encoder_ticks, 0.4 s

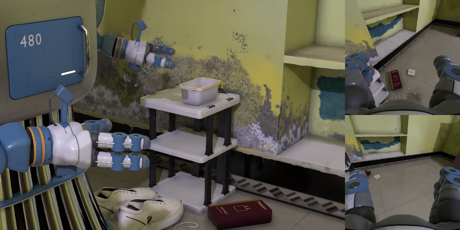R joints 52 94 13 95 67 53 -102, 379 -48 537, 43 90 -7, 90 -43 -1, 115, tips 0 -72 116, 15 70 117, -15 70 117. L joints 116 79 4 98 104 85 -101, 49 545 529, 78 59 -23, 61 -79 3, 104, tips 0 64 116, 15 -63 117, -15 -63 117. Torso joints 27. Camera 954 -709 844, -55 78 -29, 82 58 1
2642,3117,2196,3128,2810,2646,887,115,0,-72,116,15,70,117,-15,70,117,3366,2944,2088,3160,3227,3014,894,104,0,64,116,15,-63,117,-15,-63,117,27

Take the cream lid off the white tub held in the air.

2642,3119,2195,3125,2810,2646,888,115,0,-72,116,15,70,117,-15,70,117,3343,2961,2114,3159,3444,2987,908,105,0,64,116,15,-63,117,-15,-63,117,27
